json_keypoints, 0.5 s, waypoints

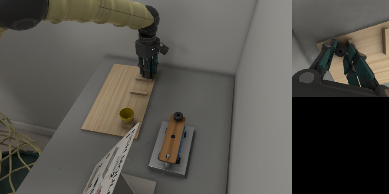R 823 127 40, 1 0 -100, -78 -62 0, 27. Camera 772 -684 711, 3 70 -71, 100 -7 -2
{"arm": {"points": [821.9, 127.4, 159.8, 841.2, 141.8, 39.9, 804.5, 112.5, 39.7]}}

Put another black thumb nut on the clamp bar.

{"arm": {"points": [823.2, 99.9, 205.8, 835.9, 113.5, 85.9, 812.9, 86.2, 85.7]}}
